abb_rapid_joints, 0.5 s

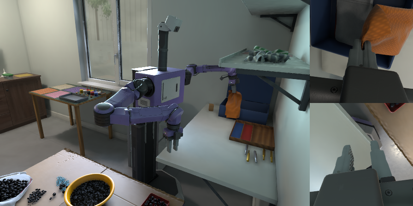R joints 43 77 125 139 -71 -108 112, 343 -254 91, 1 0 -100, -32 -95 0, 30. L joints 82 116 105 111 -68 -106 36, 325 640 231, 13 31 -94, 17 -94 -28, 3. Torso joints 749. Base. Camera 841 -969 651, -62 71 -33, 75 66 2
T_ROB_R: MoveAbsJ [42.5,77.3,124.9,138.7,-70.7,-108.4,111.5], vmax, fine, tool0;
T_ROB_R: g_MoveTo 30.1;
T_ROB_L: MoveAbsJ [82.5,116.3,105.2,110.5,-67.5,-105.7,36.3], vmax, fine, tool0;
T_ROB_L: g_MoveTo 3.3;
Set_torso [749.0];
Set_base [0.0,0.0,0.0];

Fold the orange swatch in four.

T_ROB_R: MoveAbsJ [42.5,77.2,124.9,138.6,-70.7,-108.4,111.5], vmax, fine, tool0;
T_ROB_L: MoveAbsJ [81.7,114.2,98.0,103.1,-74.7,-98.8,29.6], vmax, fine, tool0;
T_ROB_L: g_MoveTo 5.5;
